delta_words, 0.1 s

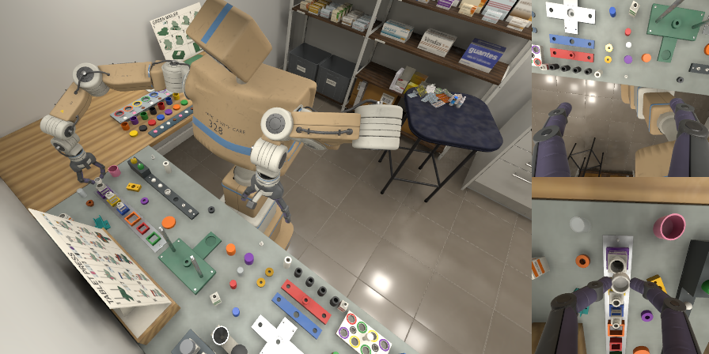R -700 964 694, 1 100 0, 64 -1 77, 21, tips 0 -19 146, 0 19 146. L 26 686 402, 0 100 0, -87 0 48, 126, tips 0 75 146, 0 -74 147. Base. Camera 1081, 3 80 60, 100 -4 0

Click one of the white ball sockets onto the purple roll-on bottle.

R left 10 down 7 tipleft 1 close 15t500509497i500486496 L right 0 B500500500
